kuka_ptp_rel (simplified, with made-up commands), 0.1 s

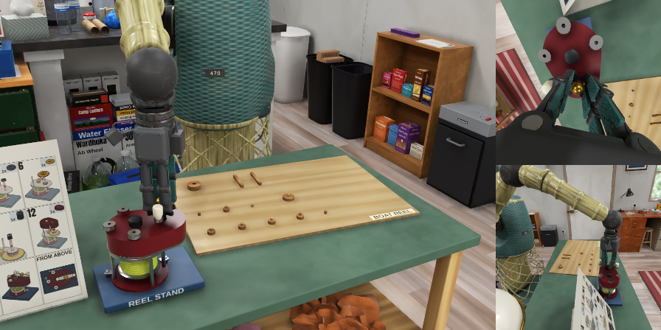R joints 127 -3 13 67 -10 -60 112, 929 -81 180, 0 0 -100, -99 12 0, 26. Torso joints 549. Camera 1755 49 631, -91 3 -42, 3 100 2

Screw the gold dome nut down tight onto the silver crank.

GRIP(28.1)
